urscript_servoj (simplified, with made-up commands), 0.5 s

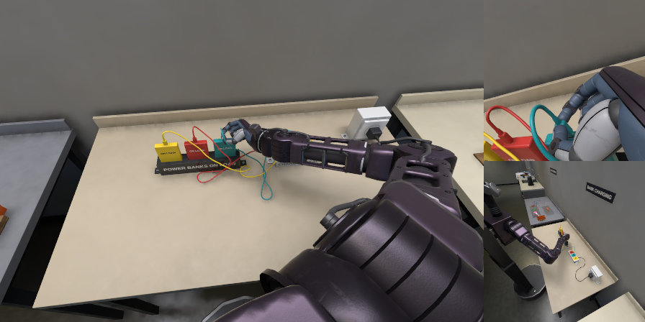R joints 2 67 -28 106 -11 -15 152, 509 -287 140, 57 71 -41, 77 -64 -3, 0, tips 14 29 91, 16 43 93, 5 38 53, -9 37 46, -18 35 42. Torso joints 714. Base. Head -38 53. Camera 107 -48 628, 48 -37 -80, -62 -79 0
servoj([0.0335, 1.1651, -0.4856, 1.8460, -0.1942, -0.2617, 2.6479])
rq_move(255)
set_thumb([0.014, 0.029, 0.091])
set_index([0.016, 0.043, 0.093])
set_middle([0.005, 0.038, 0.053])
set_ring([-0.009, 0.037, 0.046])
set_little([-0.018, 0.035, 0.042])
set_torso([0.714])
set_base([0.000, 0.000, 0.0000])
set_head([-0.6647, 0.9206])

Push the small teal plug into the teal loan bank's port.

servoj([0.0091, 1.1298, -0.4554, 1.8163, -0.2081, -0.2301, 2.6590])
set_thumb([0.019, 0.056, 0.069])
set_index([0.023, 0.019, 0.067])
set_ring([-0.009, 0.037, 0.047])
set_little([-0.018, 0.035, 0.043])
set_head([-0.6658, 0.9206])
